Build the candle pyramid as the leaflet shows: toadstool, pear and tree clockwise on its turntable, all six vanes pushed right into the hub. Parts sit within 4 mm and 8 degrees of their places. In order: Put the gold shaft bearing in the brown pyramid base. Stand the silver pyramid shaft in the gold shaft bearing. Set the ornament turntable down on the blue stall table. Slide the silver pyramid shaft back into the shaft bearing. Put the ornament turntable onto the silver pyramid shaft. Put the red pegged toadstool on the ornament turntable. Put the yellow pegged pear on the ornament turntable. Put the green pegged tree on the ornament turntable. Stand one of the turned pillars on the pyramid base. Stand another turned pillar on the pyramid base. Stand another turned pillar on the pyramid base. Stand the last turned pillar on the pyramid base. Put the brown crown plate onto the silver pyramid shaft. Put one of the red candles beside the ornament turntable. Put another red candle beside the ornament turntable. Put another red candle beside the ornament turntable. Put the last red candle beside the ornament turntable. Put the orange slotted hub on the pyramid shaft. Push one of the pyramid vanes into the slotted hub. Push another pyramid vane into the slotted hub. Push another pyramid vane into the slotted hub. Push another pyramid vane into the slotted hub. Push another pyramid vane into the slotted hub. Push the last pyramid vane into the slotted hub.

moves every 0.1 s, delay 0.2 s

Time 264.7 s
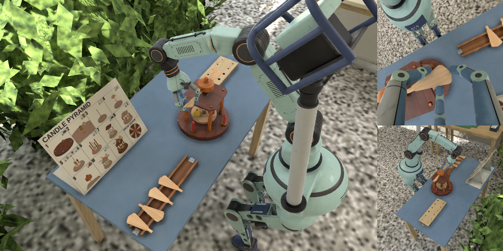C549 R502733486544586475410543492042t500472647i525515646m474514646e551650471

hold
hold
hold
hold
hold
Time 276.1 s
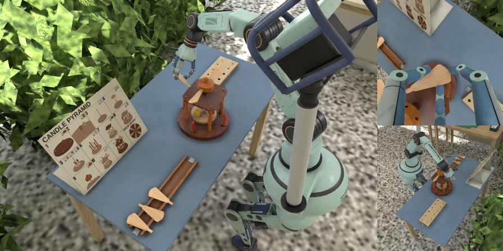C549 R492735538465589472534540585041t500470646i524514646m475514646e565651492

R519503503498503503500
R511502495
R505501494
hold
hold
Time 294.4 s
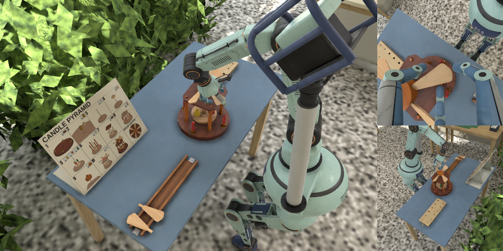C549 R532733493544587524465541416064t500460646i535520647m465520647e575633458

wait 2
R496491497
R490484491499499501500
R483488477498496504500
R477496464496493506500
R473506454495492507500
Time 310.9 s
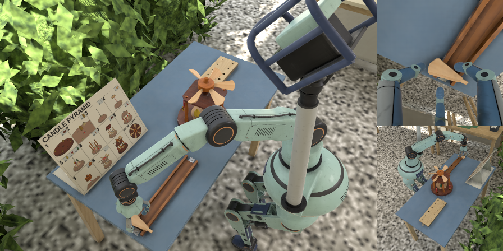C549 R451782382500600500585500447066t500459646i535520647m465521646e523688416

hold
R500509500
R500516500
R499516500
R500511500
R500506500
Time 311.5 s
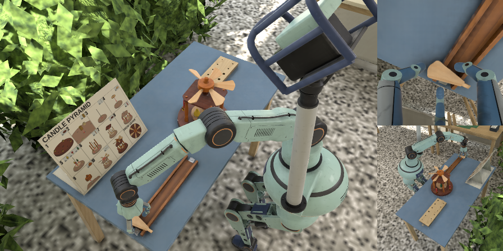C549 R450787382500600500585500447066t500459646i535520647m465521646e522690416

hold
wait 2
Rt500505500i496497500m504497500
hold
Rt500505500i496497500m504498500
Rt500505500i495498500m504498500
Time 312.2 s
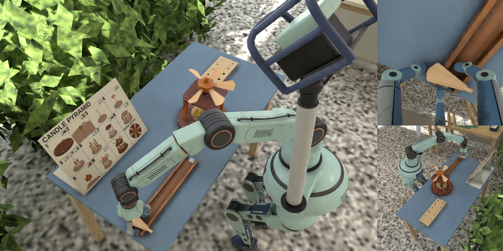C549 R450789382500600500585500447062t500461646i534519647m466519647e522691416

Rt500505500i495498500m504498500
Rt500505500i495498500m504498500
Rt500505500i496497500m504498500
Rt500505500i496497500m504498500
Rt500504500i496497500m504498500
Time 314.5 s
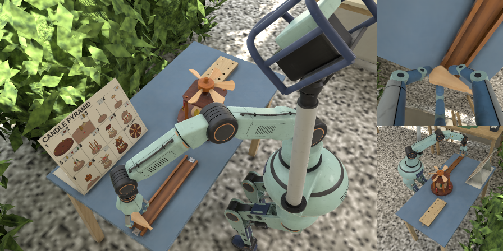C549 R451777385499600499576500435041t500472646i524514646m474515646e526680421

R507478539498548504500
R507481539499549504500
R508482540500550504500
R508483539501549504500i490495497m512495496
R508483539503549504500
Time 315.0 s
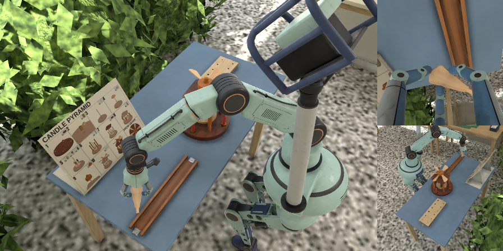C549 R454765406491600500498500400041t500472646i524514646m474515646e534662433

R508484538503548503500
R507486538503548503500
R507486539504549502500
R507487538505548501500
R507487537505547501500
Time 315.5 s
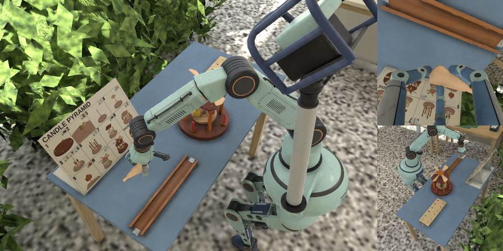C549 R457756428490598514419500441041t500473646i525514646m475515646e539655440

R507488537505547500500i488495496
R507488537505547499500
R507489537505547499500
R507489537505546498500
R507489538504546497500
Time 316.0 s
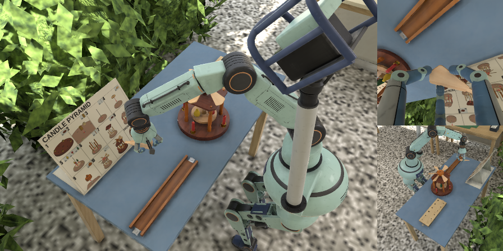C549 R461749449508597524403501526041t500473646i525514646m474515646e537658446

R507490538504546497500
R508489538503546496500
R508490537502544496500
R509491538502544496500
R509491538501544495500
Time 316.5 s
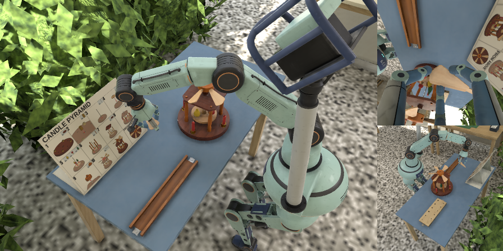C549 R465743469531594513457502590041t500473646i525514646m474515646e531667457

R509491537500543495500
R510492536499543496500
R512493536499543496500
R513493537498543496500
R513493537498542497500
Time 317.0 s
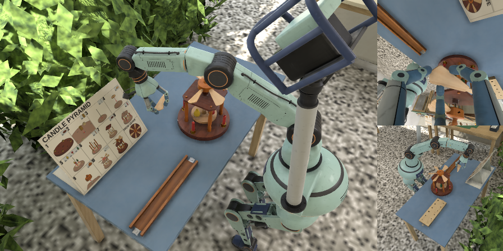C549 R470738488538591483538501593041t500473646i525514646m474515646e530677474

R514493536497542497500
R516494534496541498500
R519495534496541499500
R522497532497538499500
R521499523498527499500
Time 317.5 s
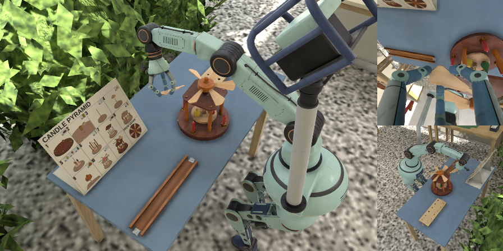C549 R477734507517587455593501537041t500473646i525514646m474515646e541672490

R519501513499516500500
R513502505500507500500
R508501502500502500500
R503500500
hold
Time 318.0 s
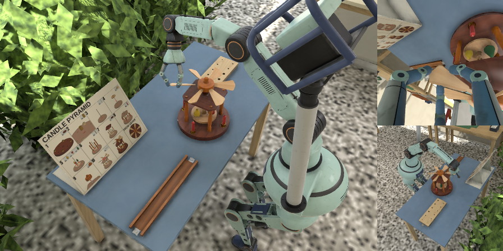C549 R486734516500586448600501501041t500473646i525514646m474515646e550664492

hold
hold
hold
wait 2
R502500500500500499500
R503500500
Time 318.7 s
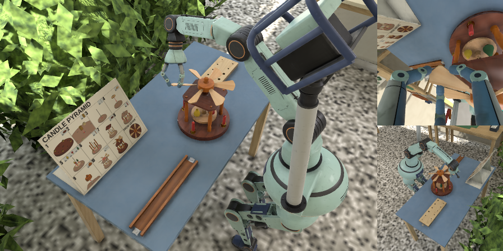C549 R486734516500586448600501502041t500473646i525514646m474515646e550663492

R504500500500501499500
R505500500
R508500500
R510500500
R510499500
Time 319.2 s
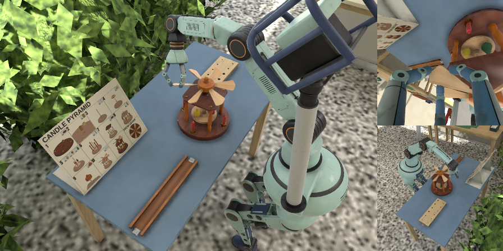C549 R489734516501586449600499501041t500473646i525514646m474515646e551662492

R510500500
R507500500
Ri488496496m512495496
hold
hold
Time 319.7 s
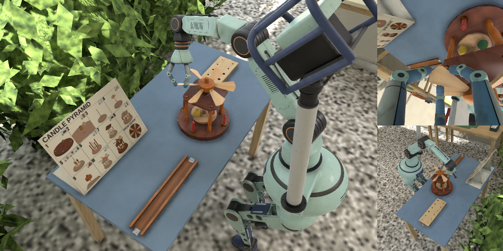C549 R493734516501586449600499501041t500473646i525514646m474515646e554659491

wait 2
Rt500503499i494498498m506497498
Rt500499500i499500500m501500500
Rt500498500i502501500m498501500
Rt500496500i503502500m497502500
Rt500489500i509505500m491505500
Rt500489500i510506500m491505500
Ri507504500m494503500
hold
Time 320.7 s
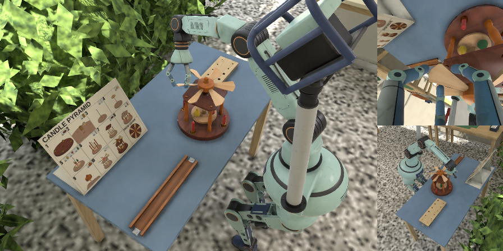C549 R493734516501586449600499501056t500464646i531518647m469519647e554659491

hold
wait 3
R500492505
R500482509
R500470508
R500459504
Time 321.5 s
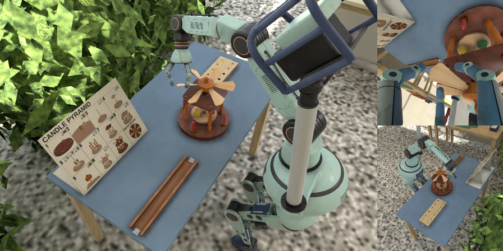C549 R493732518501586449600499501066t500459646i535521647m465520647e554659492

R500454500
R500456498
R500466497
R500477498
R500489499
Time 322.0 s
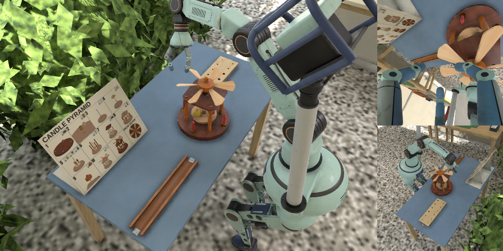C549 R493710519501586449600500501066t500459646i535521647m465520647e555658491

R501496500
hold
hold
hold
hold
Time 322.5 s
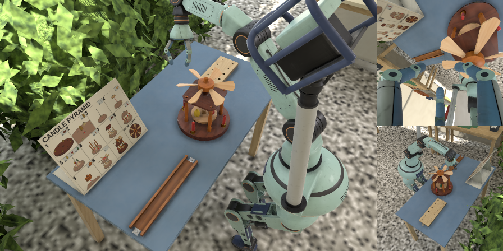C549 R493706518501586449600499501066t500459646i535521647m465520647e555658491

hold
hold
hold
hold
hold
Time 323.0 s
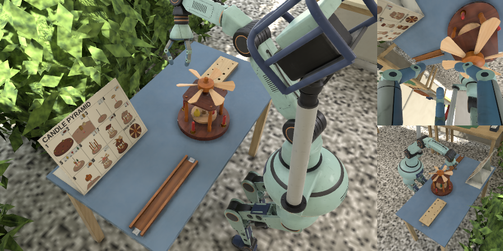C549 R493706518501586449600499501066t500459646i535521647m465520647e555658491

hold
hold
hold
hold
hold
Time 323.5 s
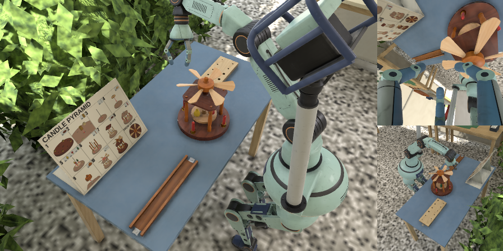C549 R493706518501586449600499501066t500459646i535521647m465520647e555658491

done
